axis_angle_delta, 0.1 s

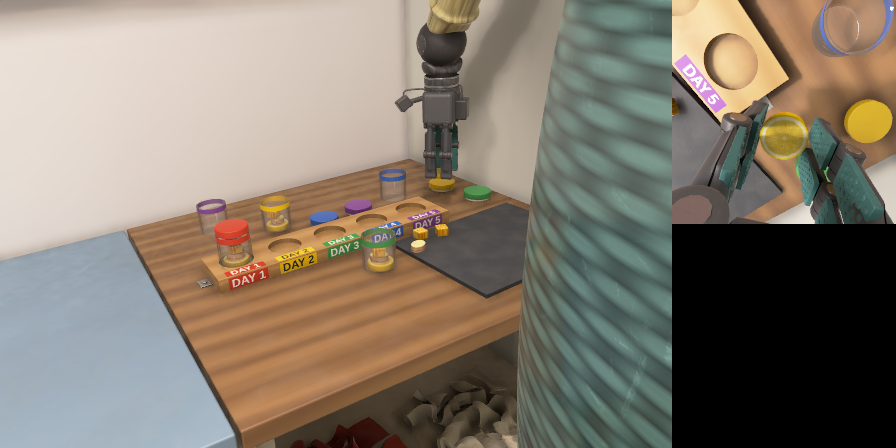R 759 -473 89, 0 0 -100, 50 -86 0, 41. Base. Camera 16 326 447, 74 -54 -40, -61 -79 -8

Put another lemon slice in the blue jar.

position: 4.9 1.4 0.7; rotation: 0.07 -0.98 0.19 0.3; gripper: 4.0
base: 0.0 0.0 0.0
